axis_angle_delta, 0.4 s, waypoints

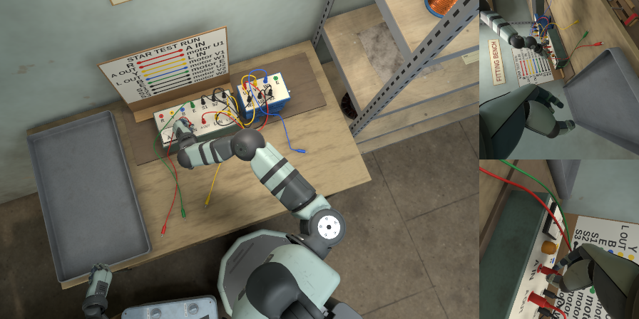R 638 -257 944, 12 -70 -70, 99 17 1, 2, tips 13 29 104, 13 50 106, 6 38 53, -8 36 47. L 505 304 1076, 70 14 -70, -19 98 0, 17, tips 13 -19 105, 13 -60 105, 6 -37 62, -8 -34 56. Base. Camera 201 -23 2268, 15 -18 -97, -77 -63 0

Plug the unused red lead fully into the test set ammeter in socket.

right position: 0.2 -0.3 1.1; rotation: -0.26 0.82 0.51 0.1; gripper: 0.4; thumb: 0.0 -0.1 -0.1; index: 0.0 0.2 0.0; middle: 0.0 0.0 0.0; ring: 0.0 0.0 0.0
left position: 0.0 0.0 0.0; gripper: 1.7; thumb: 0.0 0.0 0.0; index: 0.0 0.0 0.0; middle: 0.0 0.0 0.0; ring: 0.0 0.0 0.0
base: 0.0 0.0 0.0
